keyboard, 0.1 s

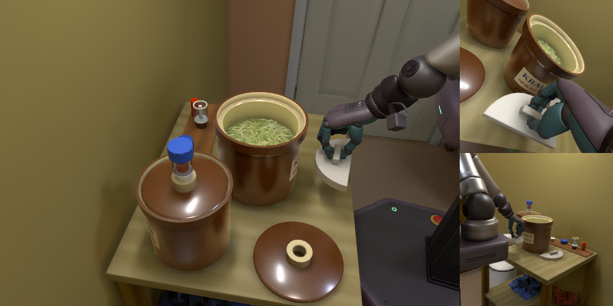R 234 546 599, 1 100 0, -93 1 37, 10, tips 15 30 124, 25 54 125, 6 55 125, -10 41 57, -22 41 52. Base. Camera 670, 0 68 74, 100 0 0

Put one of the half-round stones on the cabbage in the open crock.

> a1 r20 w1 q1 x10
